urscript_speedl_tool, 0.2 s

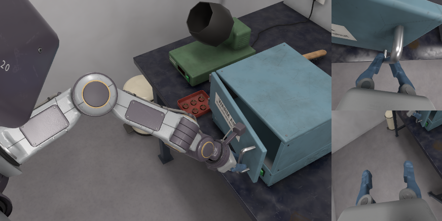R 52 550 91, -26 69 67, 96 8 28, 72. L 156 747 460, 65 74 17, 25 1 -97, 11. Base. Camera 916, -4 75 66, 100 6 0

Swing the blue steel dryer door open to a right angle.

speedl(in_tool([0.000, 0.000, 0.000, 0.00, 0.00, 0.00]), a=5) # right
rq_move(0) # right
speedl(in_tool([-0.145, -0.029, -0.130, -0.42, -0.01, 0.52]), a=5) # left
rq_move(255) # left
set_base([0.000, 0.000, 0.00])
